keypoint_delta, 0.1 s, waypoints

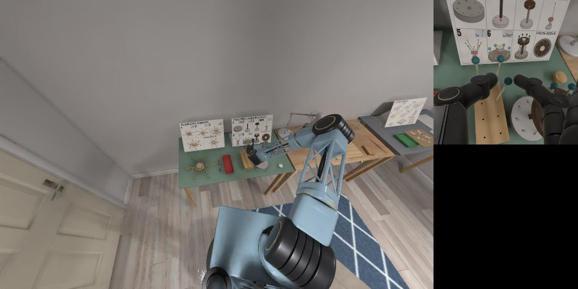R 308 1010 755, 14 59 80, 99 -14 -7, 26, tips 0 -25 176, 30 120 161, 0 23 178, -30 124 158. Base. Camera 2012, 0 79 61, 100 0 0

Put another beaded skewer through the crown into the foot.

R500501500505497500497499500t500500500i500504496m500498500r500502499 B500500500
